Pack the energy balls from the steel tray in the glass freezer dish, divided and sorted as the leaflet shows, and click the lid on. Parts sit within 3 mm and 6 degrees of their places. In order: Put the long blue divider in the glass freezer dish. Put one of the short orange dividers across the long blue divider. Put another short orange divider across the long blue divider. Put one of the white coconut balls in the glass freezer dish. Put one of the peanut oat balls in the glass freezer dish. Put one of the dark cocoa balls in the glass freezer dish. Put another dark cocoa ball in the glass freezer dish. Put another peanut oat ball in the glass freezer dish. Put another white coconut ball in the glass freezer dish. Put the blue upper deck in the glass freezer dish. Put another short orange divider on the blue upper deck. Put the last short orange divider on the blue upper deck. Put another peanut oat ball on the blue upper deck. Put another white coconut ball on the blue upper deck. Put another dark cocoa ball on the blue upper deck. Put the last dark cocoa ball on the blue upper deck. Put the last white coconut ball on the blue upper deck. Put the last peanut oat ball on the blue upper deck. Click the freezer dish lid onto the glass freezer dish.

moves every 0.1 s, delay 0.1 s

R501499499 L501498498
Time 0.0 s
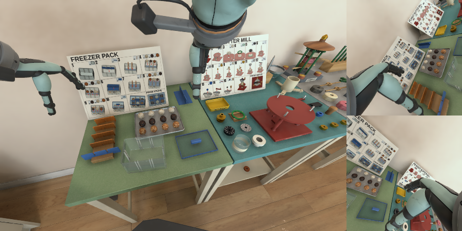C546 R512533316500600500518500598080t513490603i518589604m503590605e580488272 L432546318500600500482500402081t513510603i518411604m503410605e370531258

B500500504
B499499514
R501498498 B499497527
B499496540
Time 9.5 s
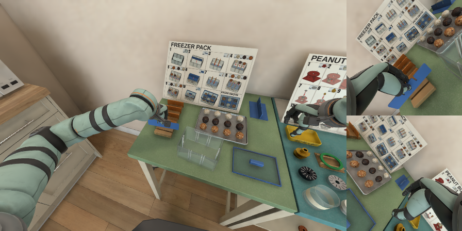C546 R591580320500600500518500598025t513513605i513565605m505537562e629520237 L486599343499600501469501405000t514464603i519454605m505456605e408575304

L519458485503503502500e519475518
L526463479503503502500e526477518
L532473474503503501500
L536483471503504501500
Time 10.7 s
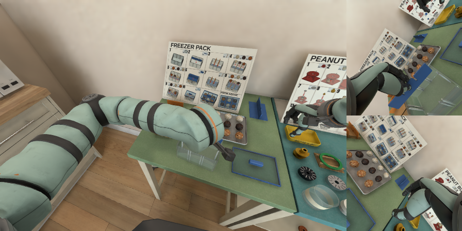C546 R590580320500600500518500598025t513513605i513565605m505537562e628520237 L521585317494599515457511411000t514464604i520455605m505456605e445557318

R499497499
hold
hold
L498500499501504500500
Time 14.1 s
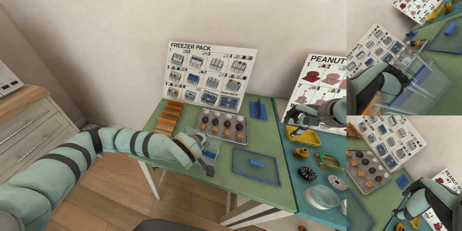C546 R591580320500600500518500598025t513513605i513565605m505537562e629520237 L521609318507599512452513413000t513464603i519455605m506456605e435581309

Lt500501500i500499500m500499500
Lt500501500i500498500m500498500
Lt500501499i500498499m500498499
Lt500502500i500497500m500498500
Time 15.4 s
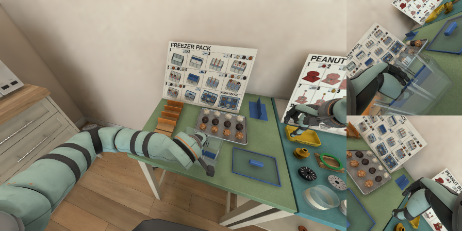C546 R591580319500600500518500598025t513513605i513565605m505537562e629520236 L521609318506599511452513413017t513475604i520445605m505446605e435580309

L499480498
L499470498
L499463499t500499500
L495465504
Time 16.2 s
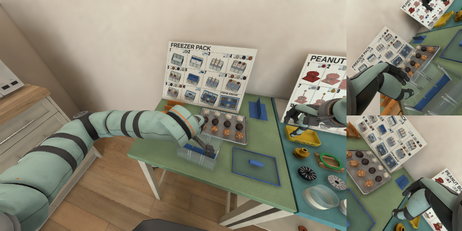C546 R591580320500600500518500598025t513513605i513565605m505537562e628520237 L516590323505599510454511412018t512476605i520445605m505446605e432570314

L463506538497494502500
L464508537497494502500
L464510537497494502500
L465512536498495501500
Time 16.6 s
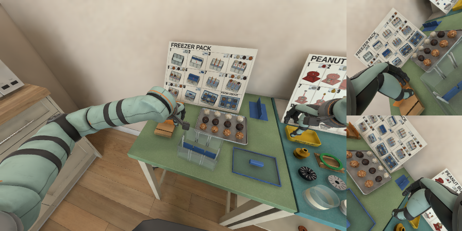C546 R591580320500600500518500598025t513513605i513565605m505537562e629520237 L502592338503600505461506408018t512476605i520445605m505446605e418569310

L466514535498495501500
L473515527498495501500
L484515515499497501500
L492512507500498501500
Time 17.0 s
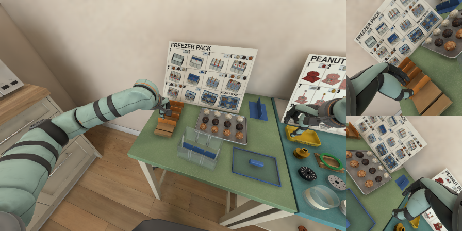C546 R591580319500600500518500598025t513513605i513565605m505537562e629520236 L487599354501600500469500405018t512476605i520445605m505446605e410570306

hold
hold
hold
L499499499
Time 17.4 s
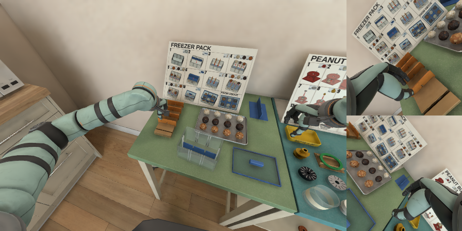C546 R591580319500600500518500598025t513513605i513565605m505537562e629520237 L484603356500600500470500405018t512476605i520445605m505446605e409572306

L499504499t500494500i500504500m500504500
L500512499
L500514499t500494500i500505500m500505500
L500510499t500494500i500505500m500505500
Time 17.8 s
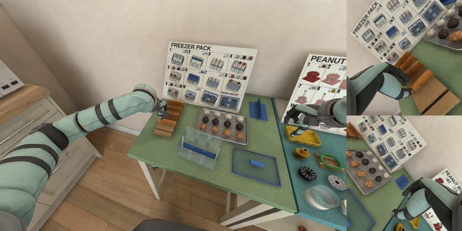C546 R591580320500600500518500598025t513513605i513565605m505537562e629520237 L485606356500600500470500405012t512472605i520448605m505448605e409573305

L500506499t500494500i500505500m500505500
Lt500494500i500505500m500505500
Li500505500m500505500
Lt500497499m500501500
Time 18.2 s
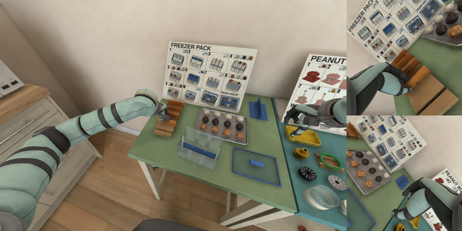C546 R591580319500600500518500598025t513513605i513565605m505537562e629520237 L485609356500600500470500405001t513467605i521453605m506453605e409575304

Lt502483493i498507497m499506496
L499499499t504469483i496512493m499512492
L499495499t506461475i495517490m498517489
L499488499t506463476i495518490
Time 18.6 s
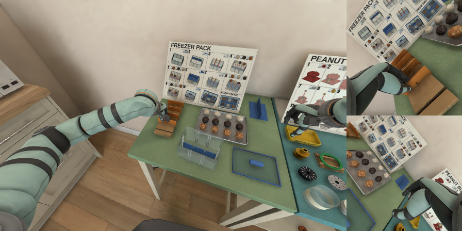C546 R591580320500600500518500598025t513513605i513565605m505537562e629520237 L485609356500600500470500405000t513465605i521455606m505454605e409575304

L500483498500503500500m496518489
L500482498501507500500
L501480497502512500500
L504477495502516499500
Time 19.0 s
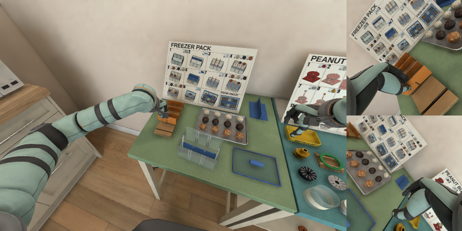C546 R591580319500600500518500598025t513513605i513565605m505537562e629520237 L485603356500600501466501406000t512464604i521455605m506454605e408572305

L506476493502517499500
L509477490503518500500
L512478488503519499500
L514480487502518499500
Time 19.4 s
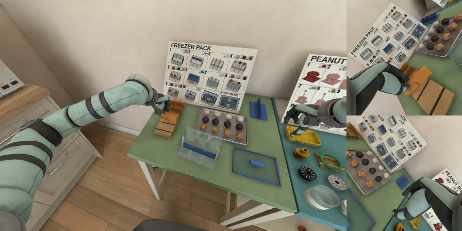C546 R591580319500600500518500598025t513513605i513565605m505537562e629520237 L487595354501600504446504416000t512464604i521455605m505454605e407568306

L515483485502518500500
L516485484502519500500e508501504
L517487484502519499500
L518489483502518499500
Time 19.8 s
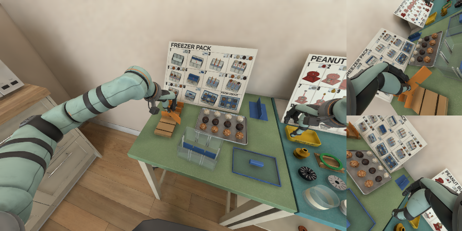C546 R591580320500600500518500598025t513513605i513565605m505537562e629520237 L495587348503600508422507438000t512464604i521455605m505454605e408566307

L518491482502518499500
L518492482502518499500
L518493482502518499500
L519495482502518500500
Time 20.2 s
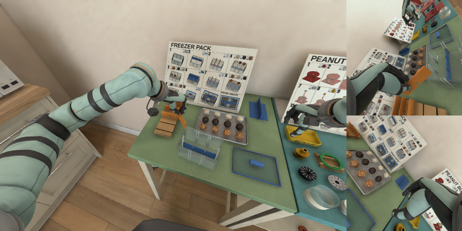C546 R591580319500600500518500598025t513513605i513565605m505537562e629520237 L503583340506599510408510462000t512464604i521455605m505454605e412566309

L519495482503518500500
L519496482503519499500
L518498482502519499500
L518498482502518499500
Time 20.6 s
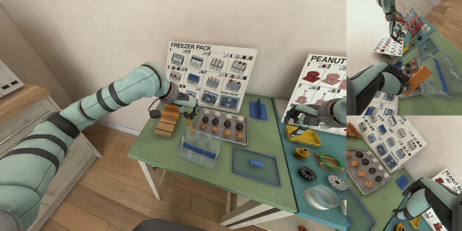C546 R591580319500600500518500598025t513513605i513565605m505537562e629520237 L512581333510599512401511490000t512464604i521455605m505454605e419567311

L519499482502518499500
L519500482502518499500
L518502482502518500500e522508502
L518503482503518500500
